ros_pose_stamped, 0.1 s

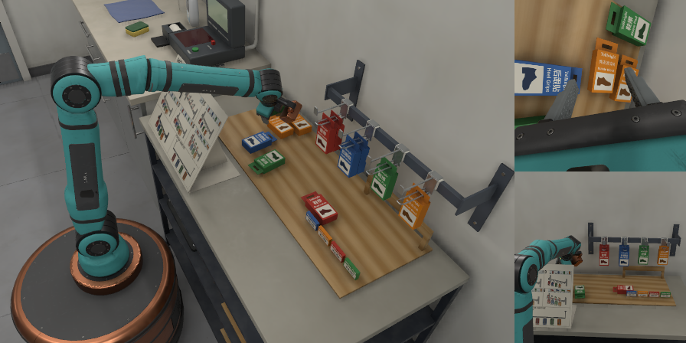R 721 -187 124, 44 33 -84, 83 21 52, 69. Base. Camera -208 -1056 1031, 51 51 -69, 72 -69 3
pose: {position: {x: 0.7214, y: -0.1870, z: 0.1239}, orientation: {x: 0.566, y: 0.773, z: 0.273, w: 0.083}}
gripper: {position: 0.0688}
base: {forward: 0.0000, left: 0.0000, turn_left: 0.000}

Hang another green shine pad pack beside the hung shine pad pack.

pose: {position: {x: 0.7690, y: -0.1279, z: 0.1033}, orientation: {x: 0.382, y: 0.902, z: 0.174, w: 0.097}}
base: {forward: 0.0001, left: -0.0001, turn_left: 0.000}
